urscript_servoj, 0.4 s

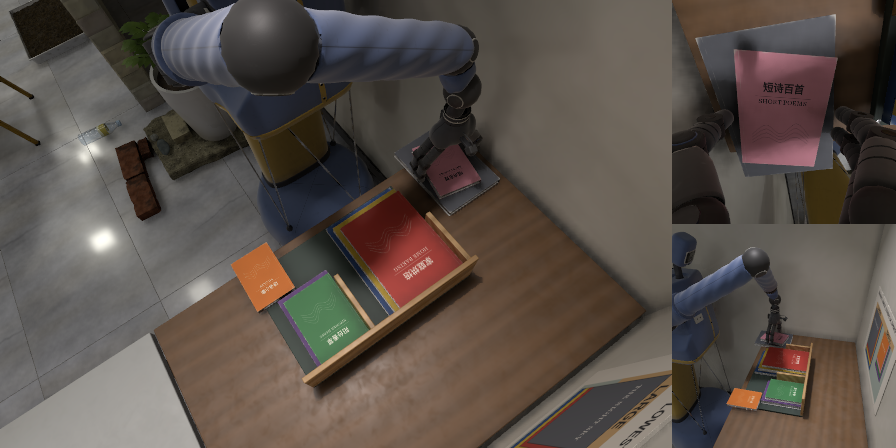R joints 124 -3 -116 114 -51 21 -53, 546 198 51, 0 0 -100, -19 -98 0, 134, tips 0 -79 176, 15 78 178, -15 78 178. Torso joints 532. Base. Camera 959 -301 992, -41 16 -90, 55 83 -10
servoj([2.1727, -0.0506, -2.0247, 1.9921, -0.8948, 0.3620, -0.9202])
rq_move(30)
set_thumb([0.000, -0.079, 0.176])
set_index([0.015, 0.078, 0.178])
set_middle([-0.015, 0.078, 0.178])
set_torso([0.532])
set_base([0.000, 0.000, 0.0000])

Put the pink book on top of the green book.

servoj([2.1562, 0.0082, -2.0413, 2.0675, -0.8813, 0.2923, -0.9182])
rq_move(54)
set_thumb([0.000, -0.070, 0.178])
set_index([0.015, 0.068, 0.179])
set_middle([-0.015, 0.068, 0.179])
set_base([0.000, 0.000, 0.0002])
